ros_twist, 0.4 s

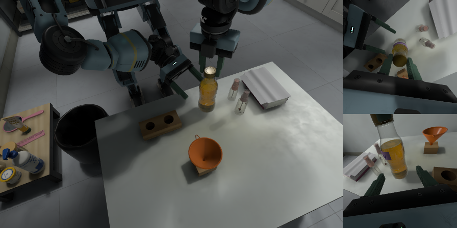R 462 99 82, 85 38 -37, 41 -91 1, 85. L 510 127 196, 0 1 -100, 75 66 1, 37. Base. Camera 862 -95 565, -56 14 -82, 35 93 -8

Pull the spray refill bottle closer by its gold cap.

right_twist: {linear: {x: 0.000, y: 0.000, z: 0.000}, angular: {x: 0.00, y: 0.00, z: 0.00}}
right_gripper: {position: 0.085}
left_twist: {linear: {x: -0.011, y: -0.006, z: -0.039}, angular: {x: 0.00, y: 0.02, z: -0.06}}
left_gripper: {position: 0.031}
cmd_vel: {linear: {x: 0.000, y: 0.000}, angular: {z: 0.000}}
